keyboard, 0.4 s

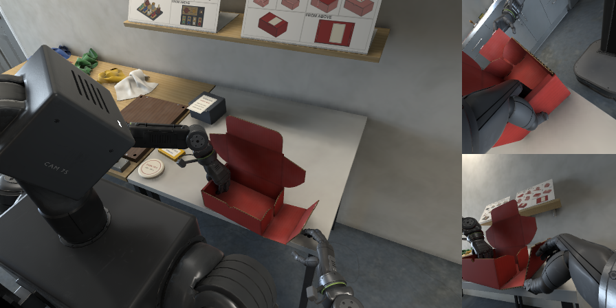R 125 752 438, -61 41 68, 51 -45 73, 46, tips 12 9 104, 17 68 105, 4 69 105, -10 69 102, -23 71 92. L -113 794 673, -16 98 13, -78 -21 60, 4, tips 14 -32 103, 18 -48 104, 3 -48 104, -10 -47 102, -23 -45 92. Base. Camera 817, -5 69 73, 100 8 0

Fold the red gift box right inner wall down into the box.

R> a17 r26 w37 i2 q10 l13 index 0 1 0 L> x4
